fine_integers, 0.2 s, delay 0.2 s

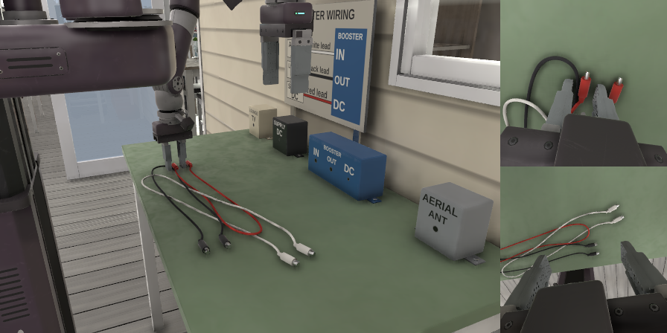R 324 -132 1045, 0 0 -100, 0 -100 0, 94. L 209 286 775, 0 0 -100, 100 8 0, 29. Base. Camera 5 -737 1145, 36 86 -35, 92 -39 -2
32443,-13178,104484,31407,2,-33,9400,20915,28635,77453,-21264,-23121,-7,2911,0,0,0

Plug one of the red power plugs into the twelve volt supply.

32436,-13171,104482,31412,1,-15,9400,20864,28752,77628,-21244,-23098,-98,1302,9,-1,1
